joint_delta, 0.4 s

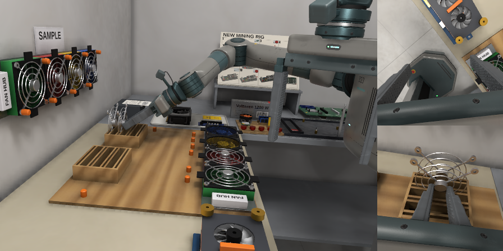R joints 98 36 -111 103 -146 60 -90, 810 -190 67, 81 0 -59, 0 -100 0, 27. L joints 137 66 -105 135 -57 97 -51, 369 318 225, 0 0 -100, 87 -49 0, 128. Torso joints 548. Base. Camera 555 778 385, 4 -95 -30, -100 -7 6

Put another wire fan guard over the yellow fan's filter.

R512501503503516504491473 B500500500
